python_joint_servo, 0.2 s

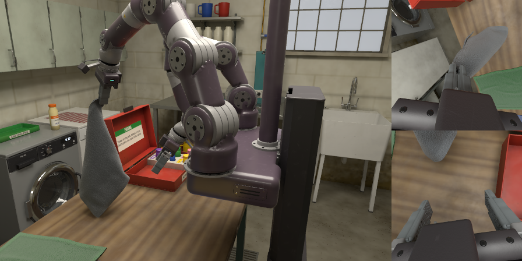R joints -18 26 35 136 0 -51 0, 348 -96 179, 53 17 -83, 31 -95 0, 94. L joints -26 23 5 87 -1 41 -99, 527 -31 427, 37 -16 -92, -74 54 -40, 4. Torso joints 901. Base. Camera -116 814 623, 31 -91 -29, -94 -33 1
right.servo_j([-0.312, 0.448, 0.613, 2.377, 0.000, -0.882, -0.007])
right.gripper.move(0.094)
left.servo_j([-0.446, 0.397, 0.086, 1.525, -0.017, 0.719, -1.722])
left.gripper.move(0.004)
torso.move(0.901)
base.move(0.000, 0.000, 0.000)

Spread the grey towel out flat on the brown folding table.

left.servo_j([-0.445, 0.430, 0.093, 1.509, -0.013, 0.731, -1.734])
left.gripper.move(0.000)
